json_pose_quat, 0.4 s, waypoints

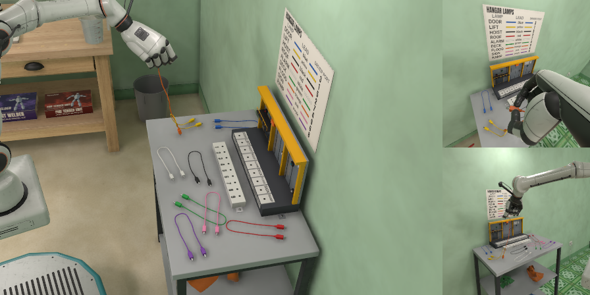R 704 199 1155, 40 22 -89, 45 -89 -2, 0, tips 24 52 154, 27 79 157, 9 64 89, -15 61 79, -31 59 72. Base. Camera 181 -1205 2033, 37 66 -65, 89 -45 4
{"arm": {"position": [0.704, 0.199, 1.155], "rotation": [0.065, -0.946, -0.224, -0.225], "gripper": 0.000, "thumb": [0.024, 0.052, 0.154], "index": [0.027, 0.079, 0.157], "middle": [0.009, 0.064, 0.089], "ring": [-0.015, 0.061, 0.079], "little": [-0.031, 0.059, 0.072]}, "base": [0.000, 0.000, 0.000]}

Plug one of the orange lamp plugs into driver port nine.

{"arm": {"position": [0.704, 0.200, 1.185], "rotation": [0.064, -0.936, -0.250, -0.239], "thumb": [0.025, 0.059, 0.151], "index": [0.027, 0.072, 0.153], "middle": [0.009, 0.064, 0.088], "ring": [-0.015, 0.062, 0.078], "little": [-0.030, 0.059, 0.072]}}
